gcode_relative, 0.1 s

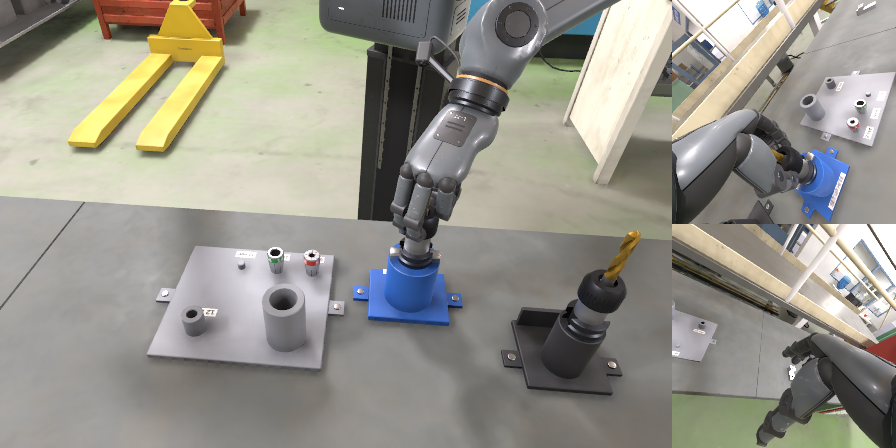R 561 -229 344, 0 0 -100, 100 0 0, 96, tips 17 -13 122, 29 106 124, 6 107 125, -18 107 121. L 571 286 154, 0 0 -100, -99 10 0, 34, tips 17 -22 123, 26 -72 125, 6 -72 125, -13 -42 58. Base. Camera 1011 411 519, -66 -37 -65, -50 87 2

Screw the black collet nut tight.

T2 G91 G1 X-0.2 Y0.4 Z-0.1 A0.3 B0.1 C-7.2 S18.9
